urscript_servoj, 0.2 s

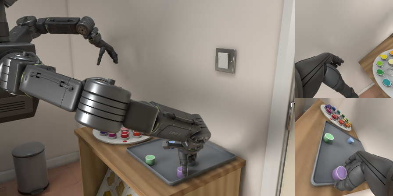R joints 75 78 -100 85 127 -46 -70, 473 -411 30, 0 0 -100, 57 82 0, 27, tips 13 11 104, 12 66 105, 6 36 62, -8 34 55, -18 33 50. L joints 129 54 -116 111 82 -67 59, 536 215 304, 0 0 -100, -100 0 0, 81, tips 13 10 103, 18 -89 104, 3 -90 105, -11 -90 102, -24 -88 86. Torso joints 738. Base. Camera -52 -960 481, 55 79 -27, 82 -58 -1
servoj([1.3102, 1.3553, -1.7384, 1.4802, 2.2233, -0.7957, -1.2250]) # right
rq_move(168) # right
set_thumb([0.013, 0.011, 0.104]) # right
set_index([0.012, 0.066, 0.105]) # right
set_middle([0.006, 0.036, 0.062]) # right
set_ring([-0.008, 0.034, 0.055]) # right
set_little([-0.018, 0.033, 0.050]) # right
servoj([2.2531, 0.9350, -2.0187, 1.9391, 1.4332, -1.1737, 1.0268]) # left
rq_move(0) # left
set_thumb([0.013, 0.010, 0.103]) # left
set_index([0.018, -0.089, 0.104]) # left
set_middle([0.003, -0.090, 0.105]) # left
set_ring([-0.011, -0.090, 0.102]) # left
set_little([-0.024, -0.088, 0.086]) # left
set_torso([0.738])
set_base([0.000, 0.000, 0.0000])

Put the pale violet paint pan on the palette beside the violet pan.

servoj([1.3036, 1.3523, -1.7385, 1.4774, 2.2263, -0.7891, -1.2312]) # right
rq_move(167) # right
set_middle([0.006, 0.037, 0.062]) # right
set_little([-0.018, 0.033, 0.049]) # right
set_base([0.000, 0.000, -0.0001])
